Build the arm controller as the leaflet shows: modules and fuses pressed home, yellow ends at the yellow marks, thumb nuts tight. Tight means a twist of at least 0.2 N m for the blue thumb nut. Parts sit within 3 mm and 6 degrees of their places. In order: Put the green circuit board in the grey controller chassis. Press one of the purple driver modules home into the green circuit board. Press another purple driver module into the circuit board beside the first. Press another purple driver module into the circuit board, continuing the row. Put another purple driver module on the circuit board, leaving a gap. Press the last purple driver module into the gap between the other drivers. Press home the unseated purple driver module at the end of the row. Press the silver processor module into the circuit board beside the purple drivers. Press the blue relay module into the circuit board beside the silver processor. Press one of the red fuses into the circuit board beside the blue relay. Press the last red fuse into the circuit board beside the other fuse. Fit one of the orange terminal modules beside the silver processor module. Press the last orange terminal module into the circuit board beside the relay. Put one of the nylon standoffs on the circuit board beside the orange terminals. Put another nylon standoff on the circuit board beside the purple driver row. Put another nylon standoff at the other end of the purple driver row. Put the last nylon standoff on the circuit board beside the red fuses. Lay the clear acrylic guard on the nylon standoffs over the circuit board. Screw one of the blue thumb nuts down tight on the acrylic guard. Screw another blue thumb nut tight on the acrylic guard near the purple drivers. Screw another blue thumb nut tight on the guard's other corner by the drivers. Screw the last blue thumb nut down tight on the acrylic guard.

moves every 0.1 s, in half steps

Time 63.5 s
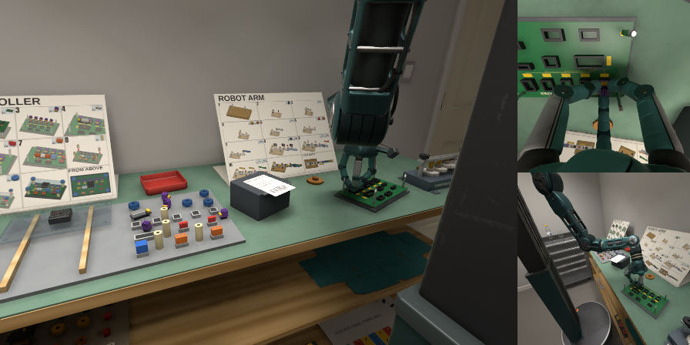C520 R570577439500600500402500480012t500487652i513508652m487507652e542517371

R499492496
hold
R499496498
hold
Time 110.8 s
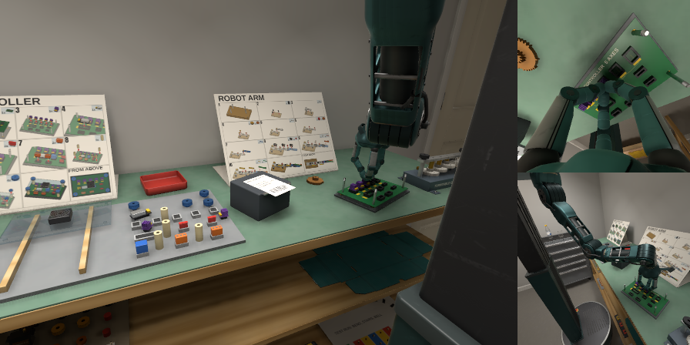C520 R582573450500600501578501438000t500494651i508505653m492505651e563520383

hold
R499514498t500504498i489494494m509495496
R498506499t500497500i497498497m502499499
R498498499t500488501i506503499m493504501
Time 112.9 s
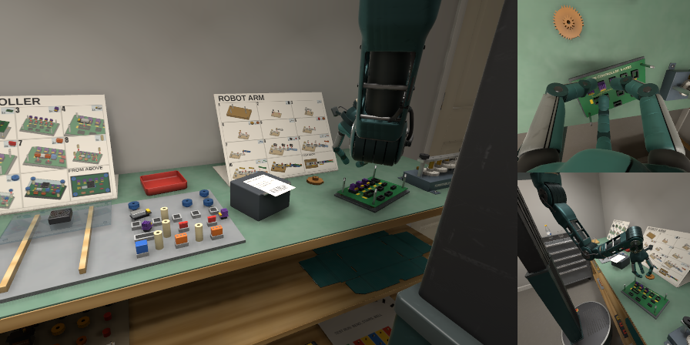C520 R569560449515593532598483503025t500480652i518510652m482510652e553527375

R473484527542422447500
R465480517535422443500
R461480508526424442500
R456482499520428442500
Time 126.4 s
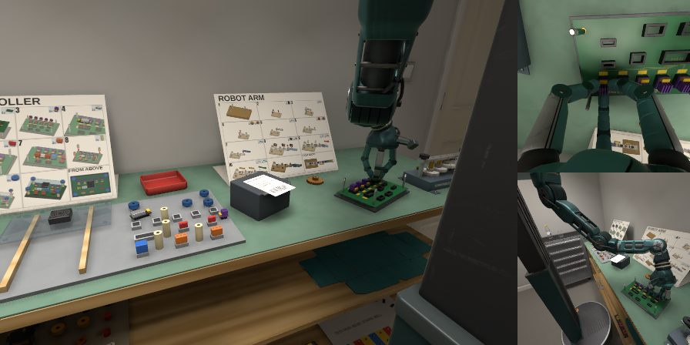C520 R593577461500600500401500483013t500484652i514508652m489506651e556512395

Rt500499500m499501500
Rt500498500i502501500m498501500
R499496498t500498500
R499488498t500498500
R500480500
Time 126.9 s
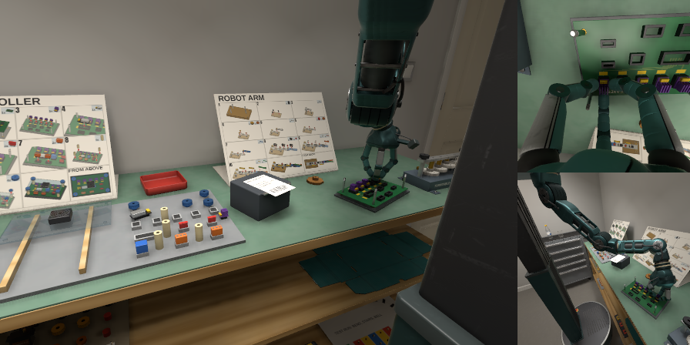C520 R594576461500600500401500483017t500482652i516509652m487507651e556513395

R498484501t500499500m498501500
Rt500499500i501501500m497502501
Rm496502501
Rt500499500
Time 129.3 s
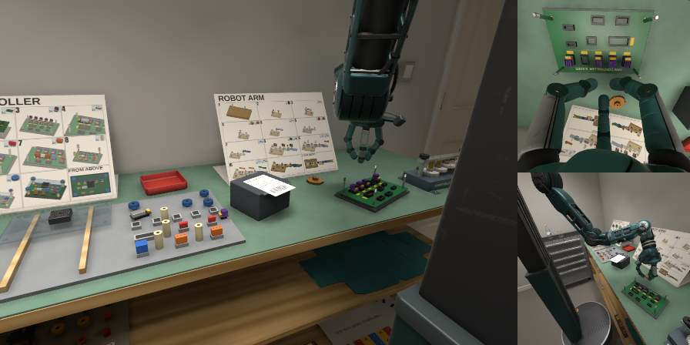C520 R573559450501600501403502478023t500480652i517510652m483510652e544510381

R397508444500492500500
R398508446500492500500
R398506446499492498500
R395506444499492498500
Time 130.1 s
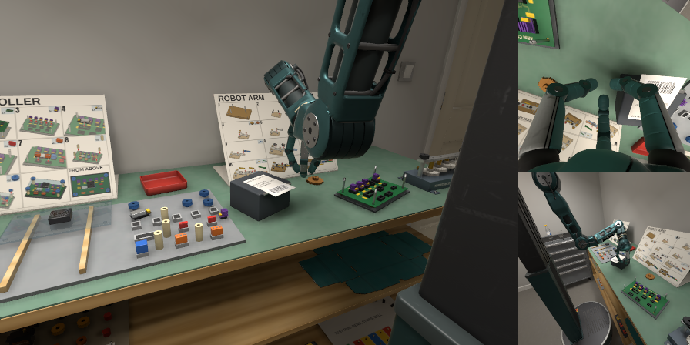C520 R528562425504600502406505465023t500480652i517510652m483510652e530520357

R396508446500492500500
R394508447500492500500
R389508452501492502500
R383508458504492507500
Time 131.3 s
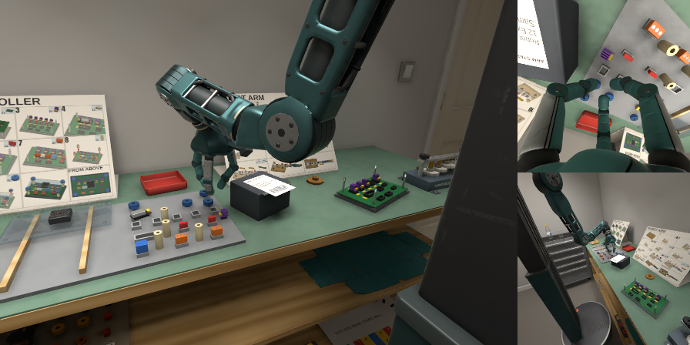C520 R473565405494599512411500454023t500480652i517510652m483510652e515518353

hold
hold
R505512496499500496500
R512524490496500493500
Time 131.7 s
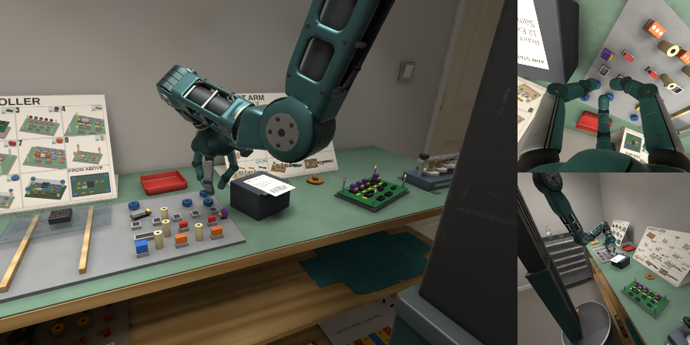C520 R474566405495599511411500454023t500480652i517510652m483510652e515518353

R517528487493500492500
R515524487493500492500
R510516493
hold
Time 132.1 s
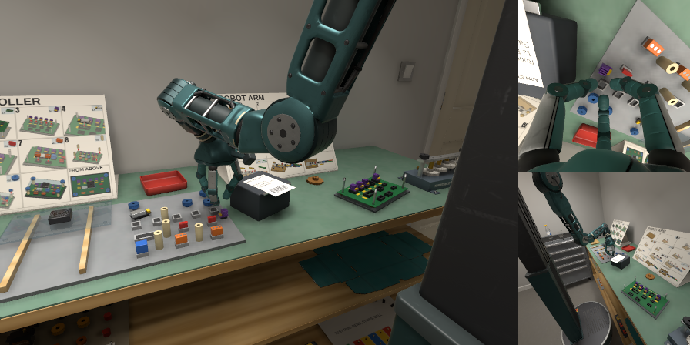C520 R477571402500600507411503454023t500480652i517510652m483510652e515518352

R500500500499500498500
hold
hold
R505506496498500499500
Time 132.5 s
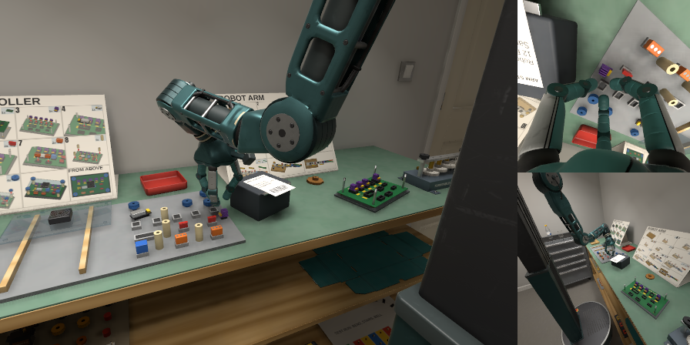C520 R477571402501600507412504454023t500480652i517510652m483510652e515518352

R509512495496500495500
R514520492496500493500
R514526492496500493500
R511528495496500495500
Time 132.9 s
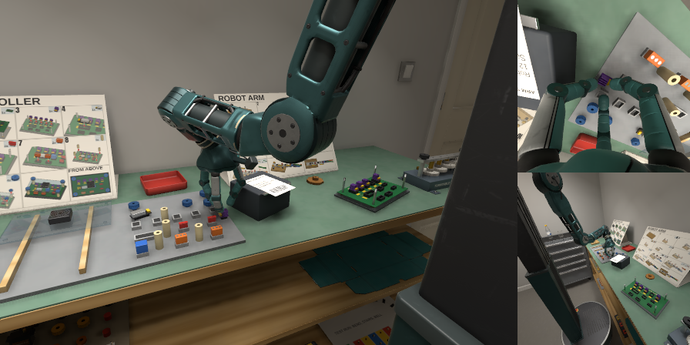C520 R479576401505600504412506453023t500480652i517510652m483510652e515518352

R504524499
R502514499
hold
R500500500
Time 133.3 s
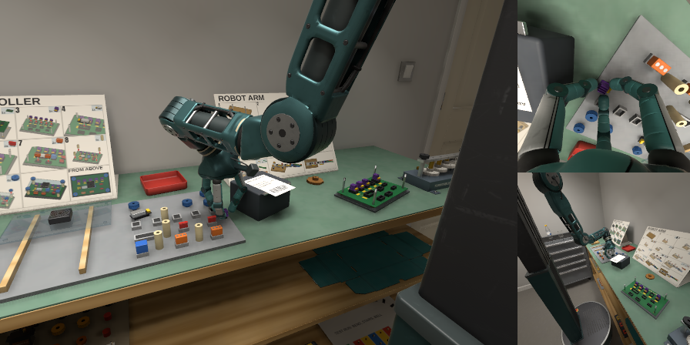C520 R480579401506600503412507453023t500480652i517510652m483510652e515518352

R500500500
Rt500502500i498499500m502499500
Rt500504500i496498500m504498500
Rm504497500
Rt500504500i496498500m504497500
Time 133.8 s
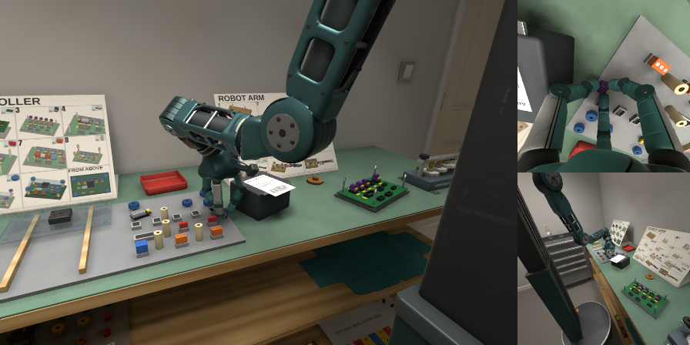C520 R480579401506600503412507453016t500484652i514508652m486508653e515518353

Rt500504500i496498500m505497500
Rt500501500i498499499m502499499
Rt500503498i494497497m506496496
Rt500507496i490494494m510494493
Rt500508496i489494494m511494494
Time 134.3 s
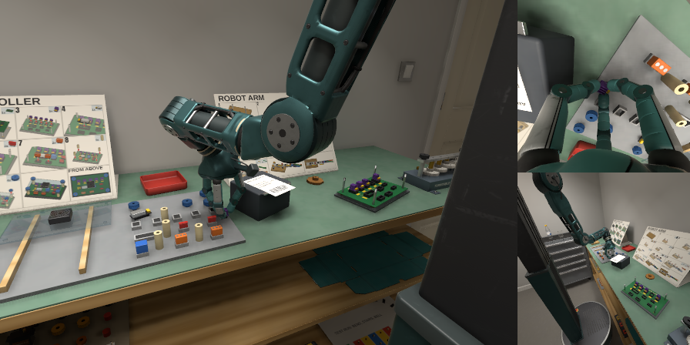C520 R480579401506600503412507453013t500485652i513507652m488507652e515518353

hold
hold
hold
R498498501
R498492501
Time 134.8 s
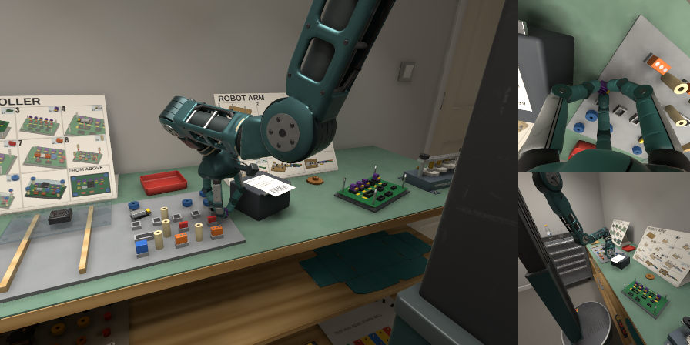C520 R480579401506600503412507453013t500485652i513507652m487507652e515518353

R498486501
R493474504503500503500
R487462512507504510500
R479446534517520528500
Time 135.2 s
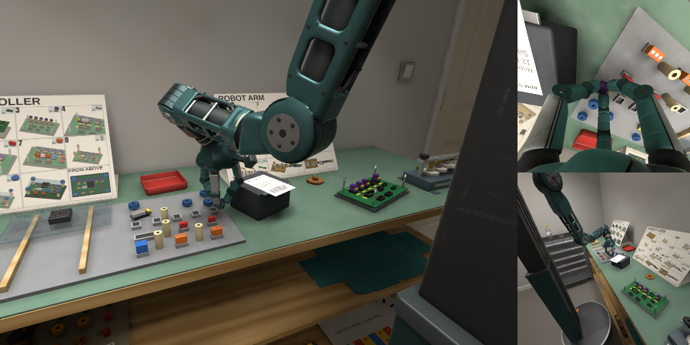C520 R478572403500600507410503456013t500485652i513507652m487507652e515518352

R475436554529540548500
R496446562530560556500
R524464559524576558500
R550474556516582554500
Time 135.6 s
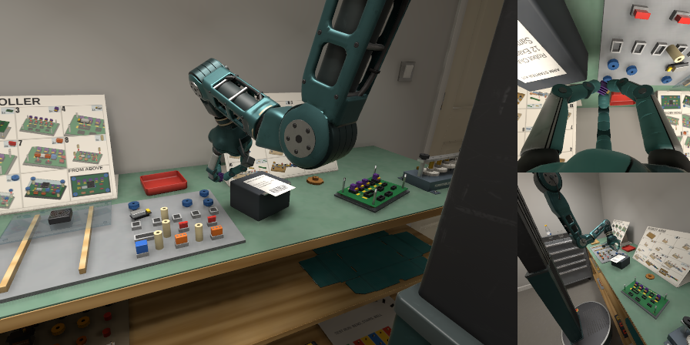C520 R478561416471589535405469500013t500485652i513507652m487507652e522520351

R564480552509582550500
R573484549506582546500
R579484545503582543500
R585482545500580540500
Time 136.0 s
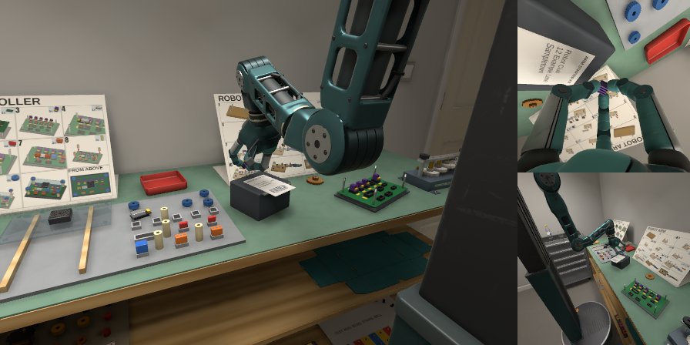C520 R494557427471577557437440550013t500485652i513507652m487507652e530521349

R591484543497578539500
R593484545497578539500
R595484544495578537500
R594484542495576537500
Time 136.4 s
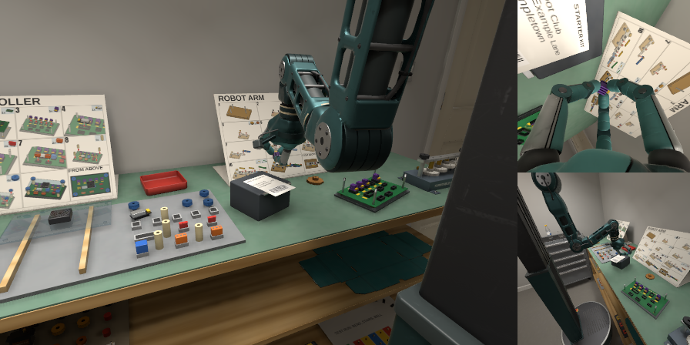C520 R515553437486573567494432573013t500485652i513507652m487507652e534521350

R595486538493576538500
R594488534490576536500
R593490532486576538500
R592492526483578541500
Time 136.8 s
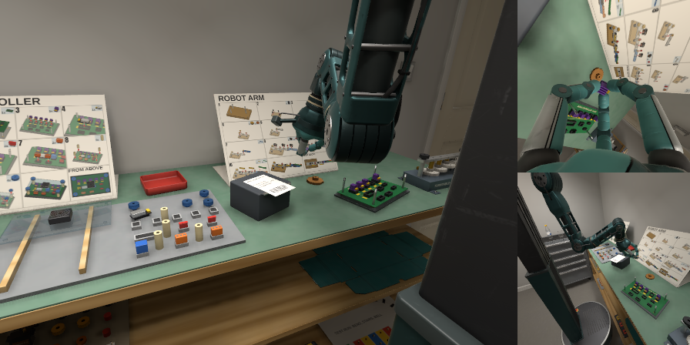C520 R536551445503577564553445564013t500485652i513507652m487507652e538520356

R587494519479578542500
R581494511473580542500
R576496502467582543500
R569496492459582544500
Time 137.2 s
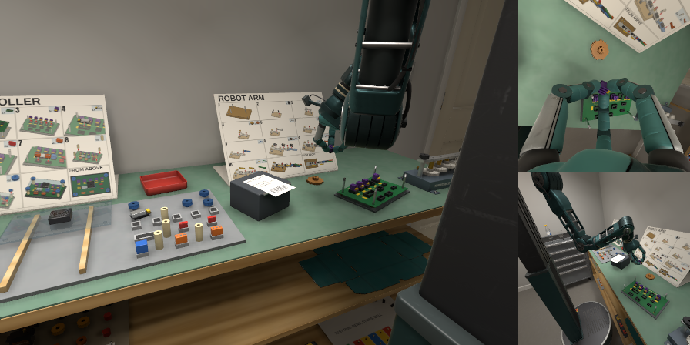C520 R554550446508591541595481526013t500485652i513507652m487507652e545517366

R562494483452582542500
R556490479447584539500
R559488486450584534500
R586488528469586522500
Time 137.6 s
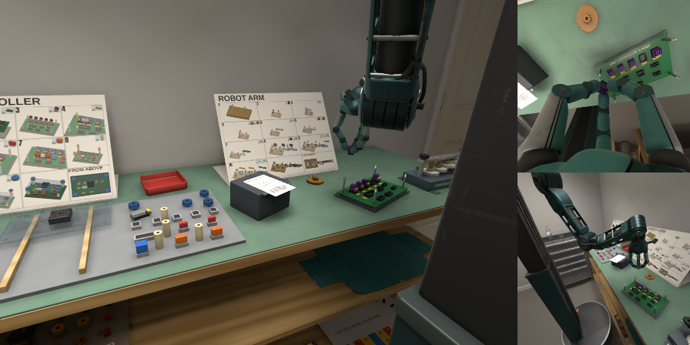C520 R567549442494600504594507466013t500485652i513507652m487507652e556511376

R613490568490586507500
R609490569500572500500
R584492550501554498500
R546496526501530498500
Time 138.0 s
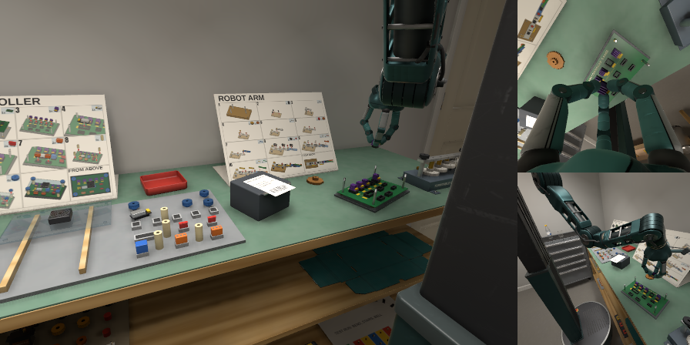C520 R587547455494600504566507426013t500485652i513507652m487507652e567502384

hold
R500500500
hold
hold
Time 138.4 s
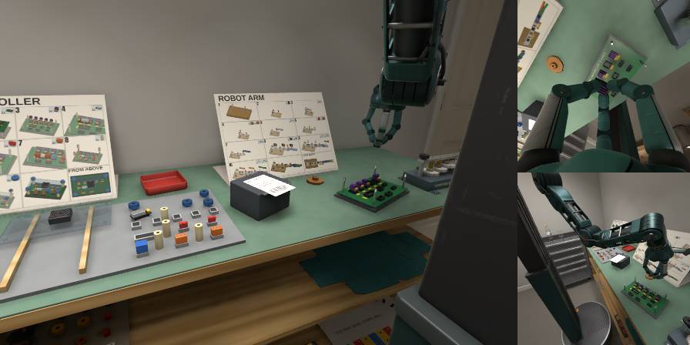C520 R588547455495600505566507425013t500485652i513507652m487507652e567501384

R500510500e498512501
R500526500e500526500
R500542500e500538500
R498548501e500542500
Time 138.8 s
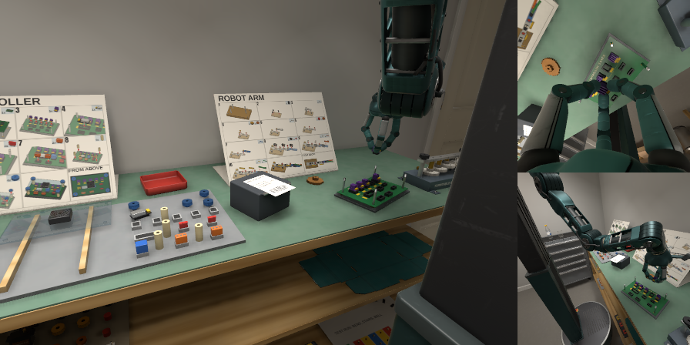C520 R588552455495600505566507425013t500485652i513507652m487507652e567506384

R498548501e499544498
R500546500e500542500
R500536500e500540500
R500520500e501532502
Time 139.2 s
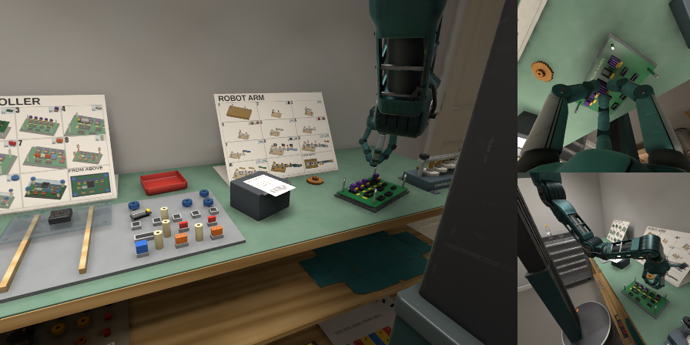C520 R588562455495600505566507425013t500485652i513507652m487507652e567515384

hold
R500498500
hold
hold
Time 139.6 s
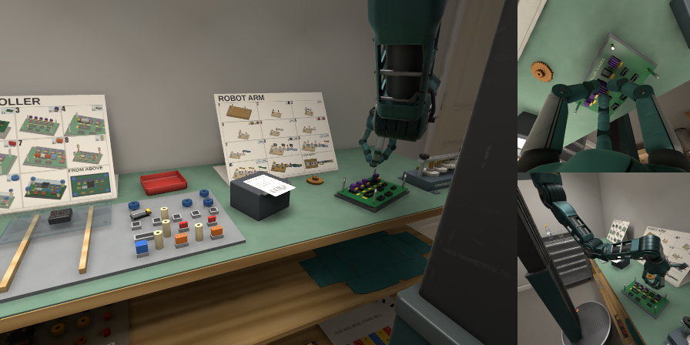C520 R588562455495600505566507425013t500485652i513507652m487507652e567517384

R500506500
R501530498
R501554496
R501552496
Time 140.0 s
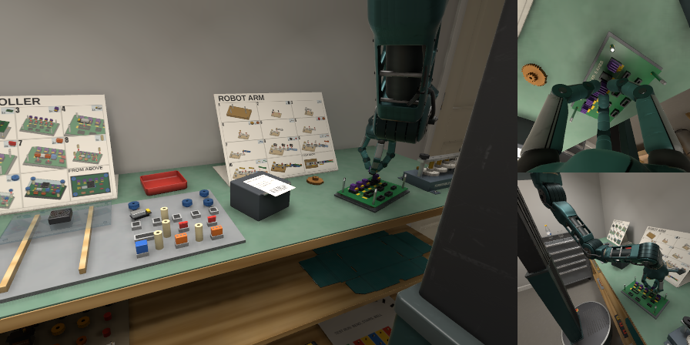C520 R588570455495600505566507425013t500485652i513507652m487507652e567518384

R501536498
R500518500
hold
hold
hold
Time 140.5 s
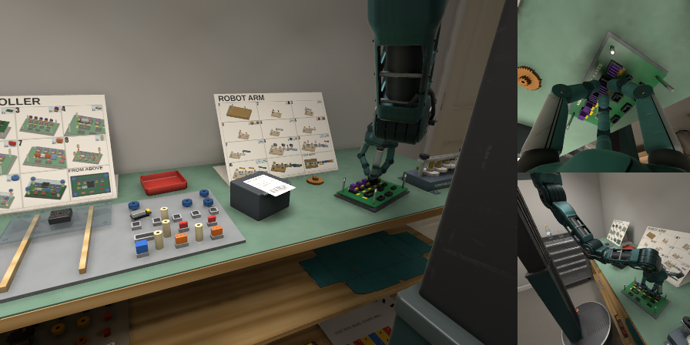C520 R588573455495600505566507425013t500485652i513507652m487507652e567518383

R500502500
R500506500
R500508500
R500508500
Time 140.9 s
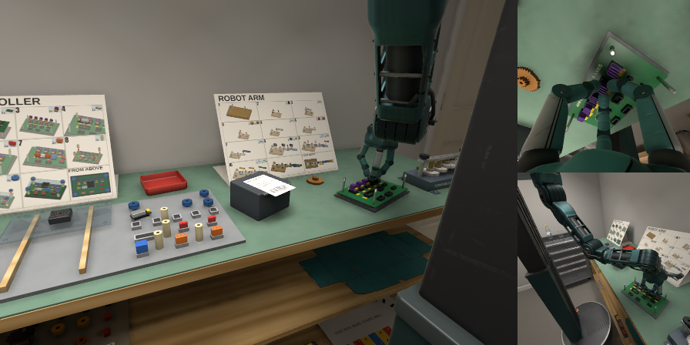C520 R588575455495600505566507425013t500485652i513507652m487507652e567518383

R498508501
R499510502
R497514503
R497516503t500506497i489494494m510495495
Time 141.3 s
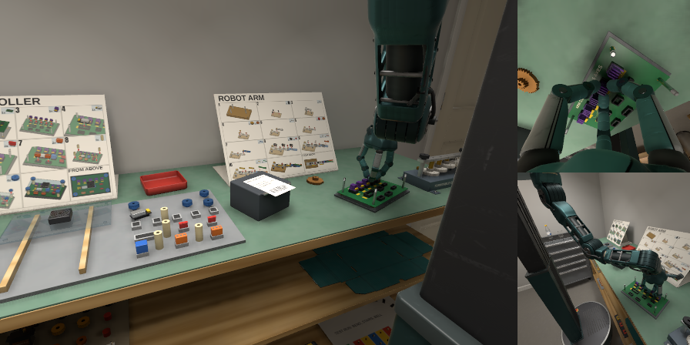C520 R588576455495600505566507425012t500486651i513507652m487507652e567518384

hold
R496512501500500500500
hold
R498512501
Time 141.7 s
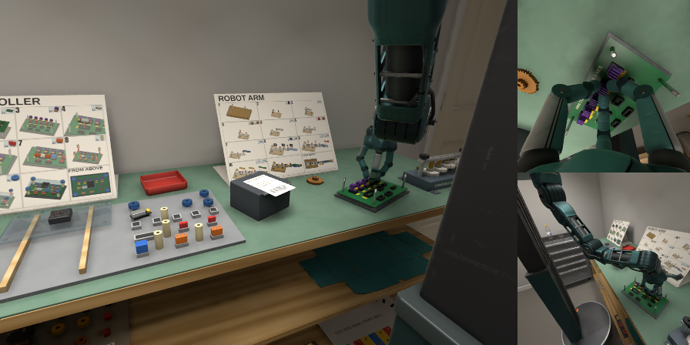C520 R588576455496600506566507425012t500486651i512507651m487507652e566518383

hold
hold
hold
R496514501
R496518501
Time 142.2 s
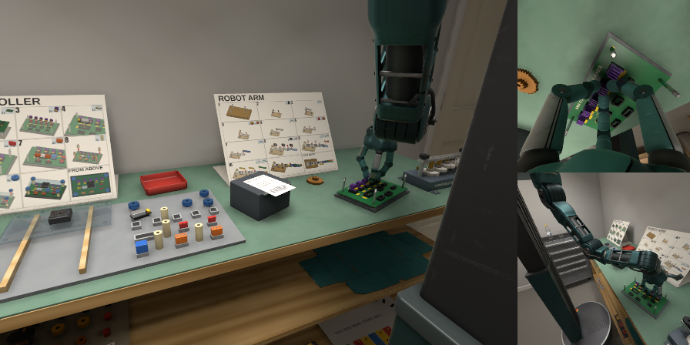C520 R588576455496600506566507425012t500486651i512507651m487507652e566518383

R496522501
R497522503
R497522503i491496496m511495496
R498522501i492496496m510496496
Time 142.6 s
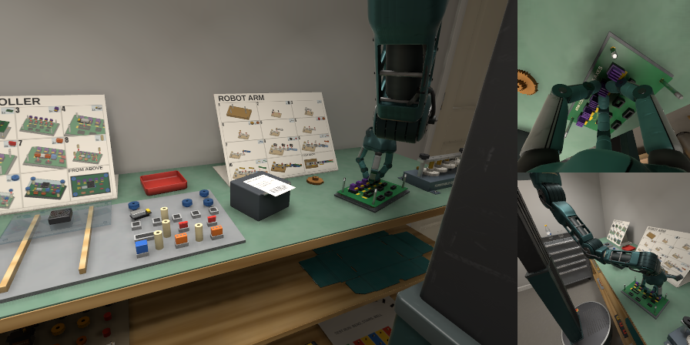C520 R588577455496600506566507425010t500487651i511506651m488507651e567518384

Rm510494496
hold
R500520500
R500516500
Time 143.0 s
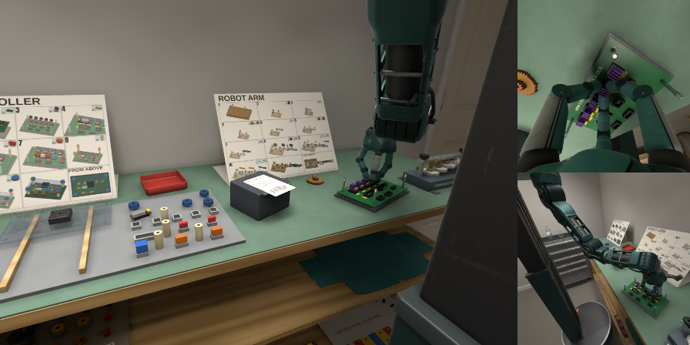C520 R588577455496600506566507425011t500487651i511506651m487507651e567518384

R500512500
R499504498
R501498498
R501494498
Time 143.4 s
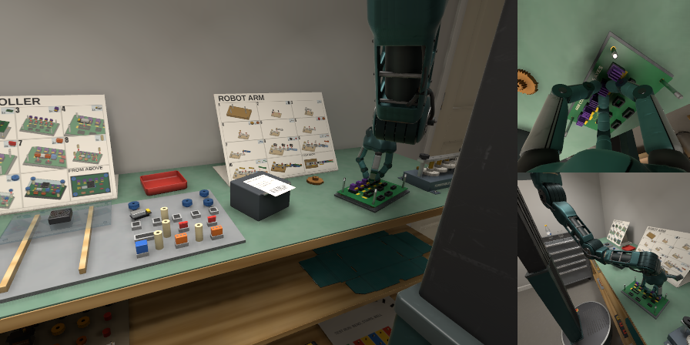C520 R588577455495600505566507425011t500487651i511507651m488507651e566518383

R501492498
hold
hold
Ri491495495m512493494
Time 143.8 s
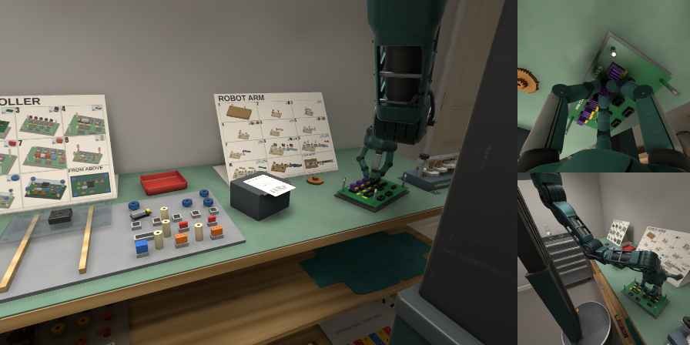C520 R588576455495600505566507425011t500487651i512507651m487508652e566518383

hold
Rt500503498i493496496m509495495
R499502498t500501500i497499499m503498499
R499506498t500499500i501500500m499500500
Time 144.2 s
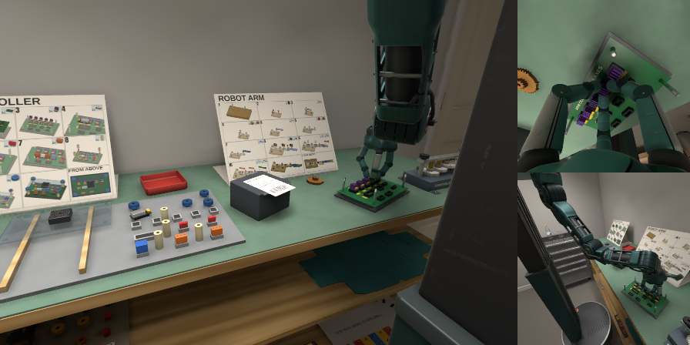C520 R588576455495600505566507425012t500487651i512507652m487508653e566518383

Rt500499500
Rt500498500i501501500m498501500
Rt500498500i502501500m498501500
R500498500t500497500i503502500m497502500
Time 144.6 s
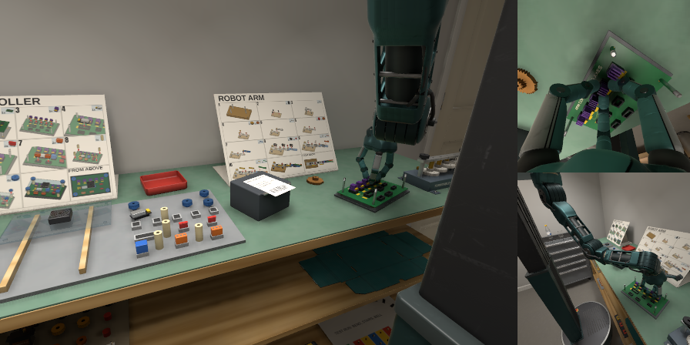C520 R588577455495600505566507425018t500484651i515508652m484509653e566518383

R500490500
R500484500t500498500m498501500
R498480501t500498501i502501500
R497480503t500498501
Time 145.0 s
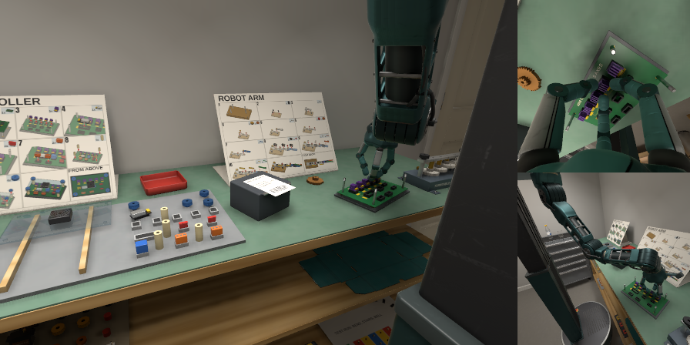C520 R588573455495600505566507425023t500481652i517510652m482510653e566518383

R497486503t500498501
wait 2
Rt500499500
Rt500502500i498499500m503498499
Rt500504500i496498500m505497499
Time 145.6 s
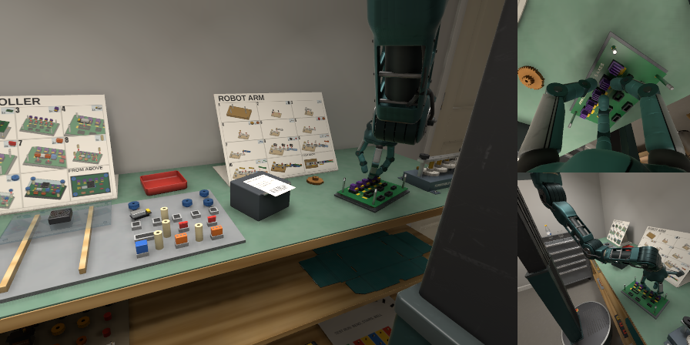C520 R587572455495600505566507425024t500480652i518510652m483510653e566518383

Rm505497500
Rt500504500i496498500m504498500
Rt500504500i496498500m504498500
Rt500504500i496498500m504498500
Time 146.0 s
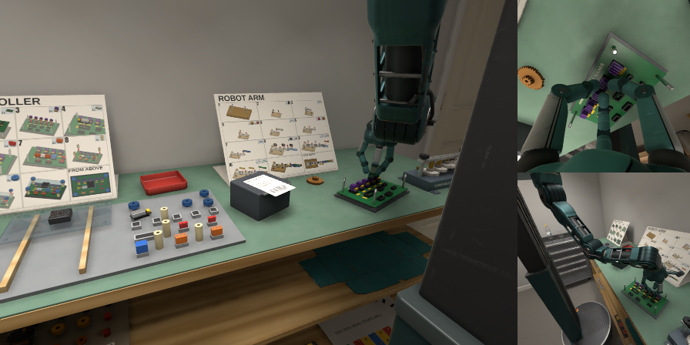C520 R587572455495600505566507425013t500485652i513508652m488507652e566518383

Rt500504500i496498500m504498500
Rt500504500i496498500m504498500
Rt500504500i496498500m504497500
Rt500504500i496498500m504497500
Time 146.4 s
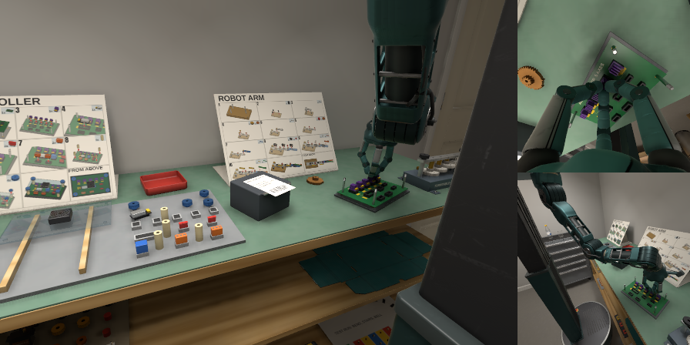C520 R587572455495600505566507425003t500490652i509505652m492505653e566518383

Rt500504500i496498500m504498500
Rt500505500i495497500
Rt500503498i496497497m505497497
Rt500505497i494496496m507496496
Ri493496496m508496496
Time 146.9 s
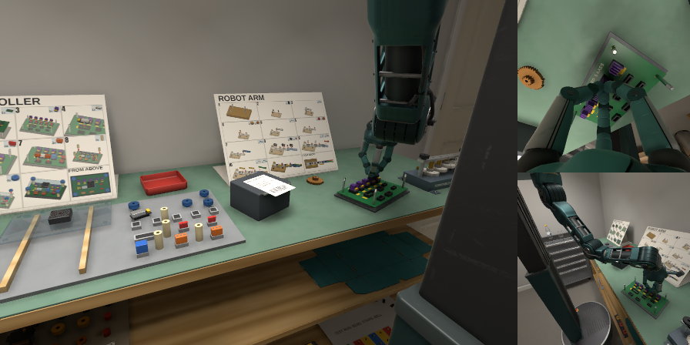C520 R587572455495600505566507425000t500492653i507504653m494504654e566518383

Rt500505498
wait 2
R500502500t500505498
R500504500
R500506500
R499508502i494497497
R499512504
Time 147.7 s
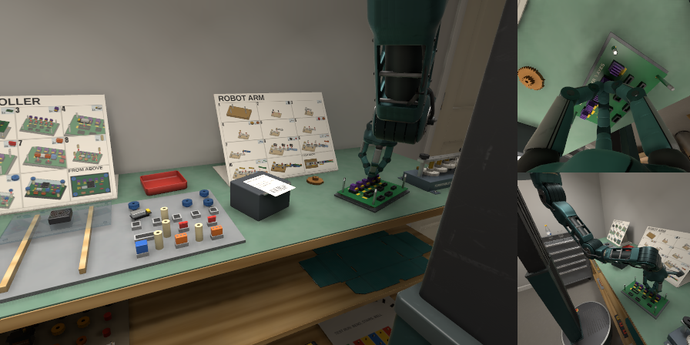C520 R587572456495600506566507425000t500492653i507504653m494504653e566518384

R499514504
R499516502t500504498
R500518500
R500522500m506496497
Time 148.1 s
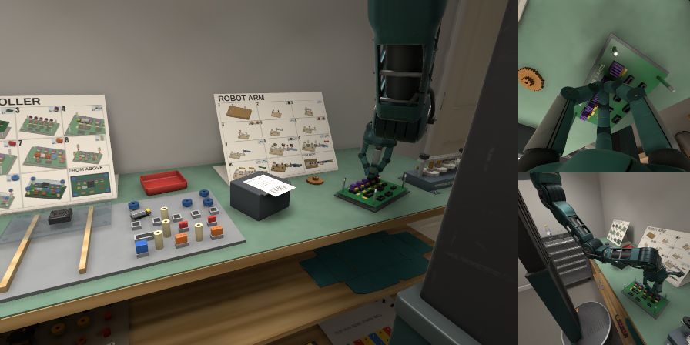C520 R587573456496600506566507425000t500492653i507504653m494504653e566518384

R500524500i495497497
R499526498
hold
hold
R500512500
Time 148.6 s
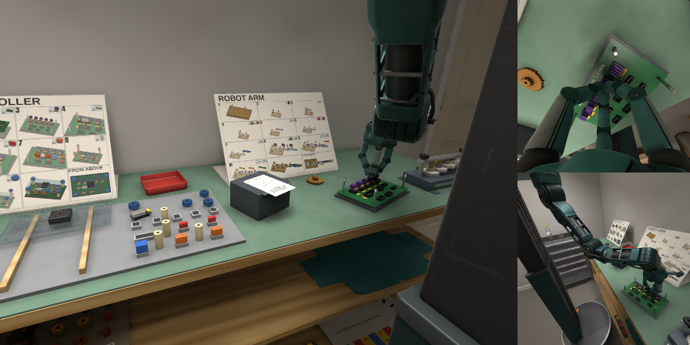C520 R587573456496600506566508425000t500492653i507504653m494504653e566518384

R500500500
R506494505t500503498i495497497m506497497
R511490509
R519488515496500493500
